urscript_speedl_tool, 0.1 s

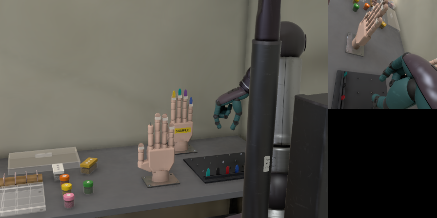R 210 438 1392, -3 100 4, -98 -4 17, 16, tips 15 25 124, 15 68 125, 6 43 74, -10 41 65, -22 39 59. Camera 616, 0 27 96, 100 -1 0

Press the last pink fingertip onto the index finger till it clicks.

speedl(in_tool([-0.037, -0.192, 0.109, 0.02, -0.11, -0.60]), a=5)
rq_move(214)
set_thumb([0.000, 0.000, 0.000])
set_index([0.000, 0.000, 0.000])
set_middle([0.000, 0.000, 0.000])
set_ring([0.000, 0.000, 0.000])
set_little([0.000, 0.000, 0.000])
